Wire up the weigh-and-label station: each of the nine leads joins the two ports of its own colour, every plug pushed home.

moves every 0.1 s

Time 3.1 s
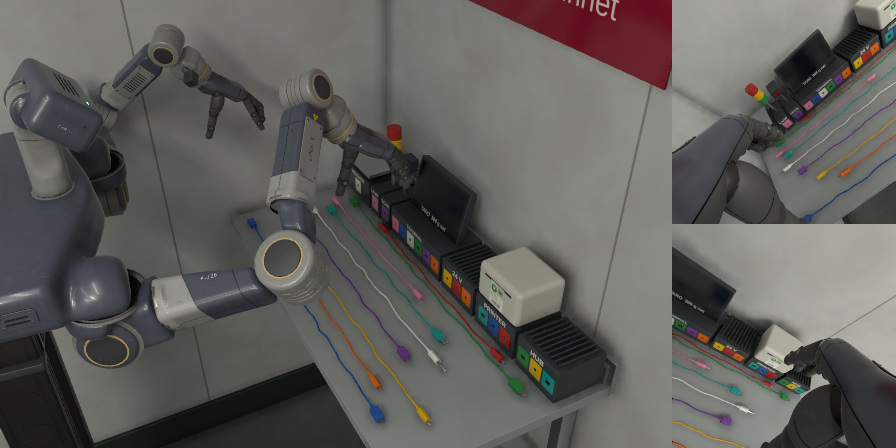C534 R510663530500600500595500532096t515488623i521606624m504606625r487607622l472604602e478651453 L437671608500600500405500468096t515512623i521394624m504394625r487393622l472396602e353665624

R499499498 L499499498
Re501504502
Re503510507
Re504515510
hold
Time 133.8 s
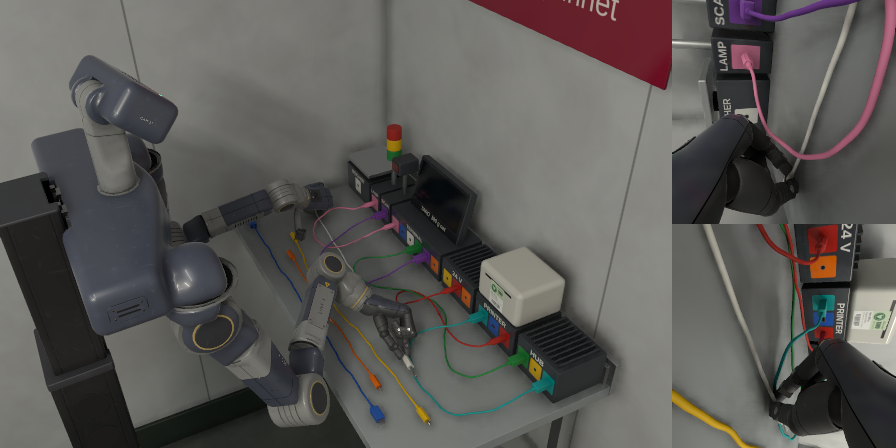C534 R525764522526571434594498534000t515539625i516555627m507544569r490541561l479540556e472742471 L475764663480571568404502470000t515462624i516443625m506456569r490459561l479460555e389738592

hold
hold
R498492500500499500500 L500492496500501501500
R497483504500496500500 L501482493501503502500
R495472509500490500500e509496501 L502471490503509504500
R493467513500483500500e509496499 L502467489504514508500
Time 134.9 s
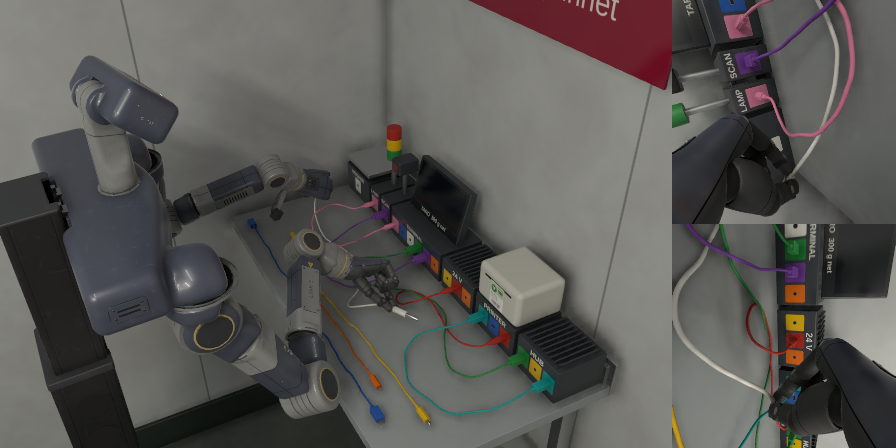C534 R519749547557570457561499579000t515538625i517554626m507544569r490541560l479540555e477739475 L478749662498558581404476514000t515462624i516444625m506456569r490459561l479460555e383729604

R489497544501476500500 L501498506505521511500
R490497544501476500500 L501498506505520512500
R490498544500476500500 L501498505505520512500
R492498545500475500500 L501497506505521511500
R493498545501475501500e514487510 L501497507505520511500
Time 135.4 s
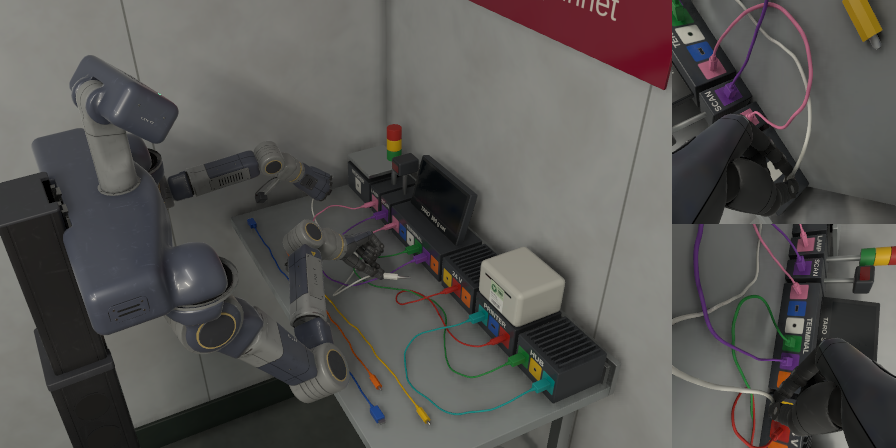C534 R514748573570570486520500598000t515538625i517554626m507544569r490541560l479540555e481734480 L479748666518552584423454545000t515462624i516444625m506456569r490459561l479460555e379716613

R494498546501475501500 L501497507505520512500
R495499546501476501500 L502498506505521512500
R496499546501476501500 L502498506505521512500
R498502544500476500500 L503500507505520511500
R506510534500478500500 L509509508505517510500
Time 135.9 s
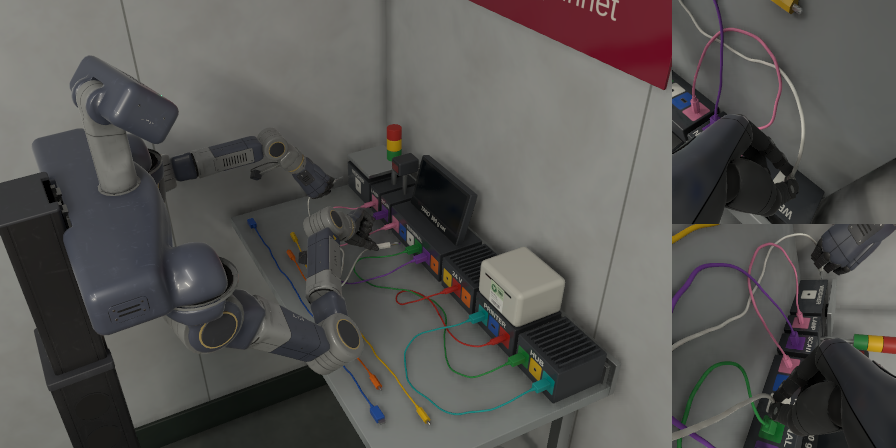C534 R512748600569570517475501597000t515538625i517553626m507544569r490541560l479540555e488724489 L482748670538550578456435562000t515462624i516444625m506456569r490459561l479460555e381706620

R513518522501482501500 L514518508504514508500
R516519511501488501500 L515519506503510506500
R514515505501492500500 L511514504502506504500
R507508501 L505507501501503502500t500496498m500500499r500500499
R502502499
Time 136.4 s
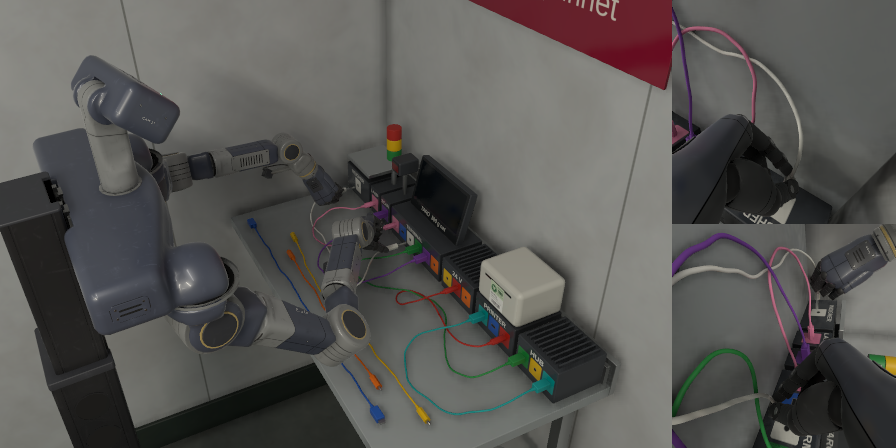C534 R518756606565571529459500591000t515538625i517553626m507544569r490541560l479540555e491720490 L488757673544550574471430565000t515462624i516444625m506456569r490459561l479460555e391705621

hold
hold
R499500498501502499500 L500499499501500499500
R499500499502504497500 L501499499
R497499500503505495500 L501499499501500498500e500498501
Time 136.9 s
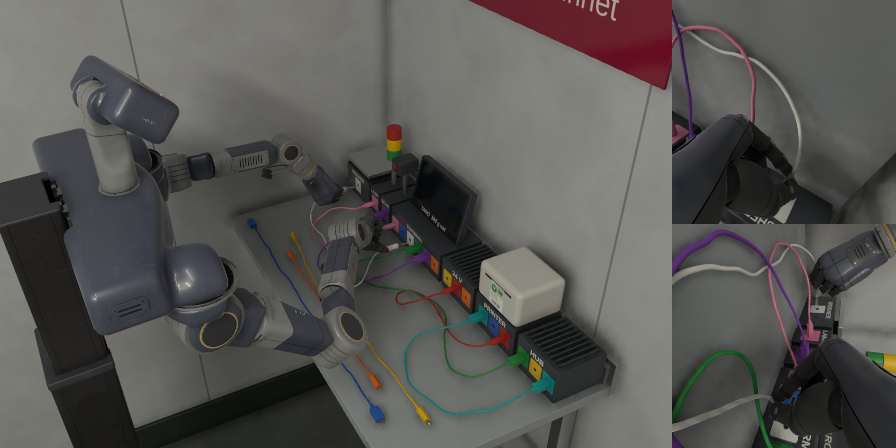C534 R518756606568568528462500593000t515538625i517553626m507544569r490541560l479540555e490722490 L488756673544549575470429564000t514462624i516444625m506456568r490459561l479460555e391705621

R497499501503507494500 Le500499500
R498499500503507495500 L500499499501499498500
R498499500502504496500 L500499498
R499499499501502498500 L500499498t501496499
hold
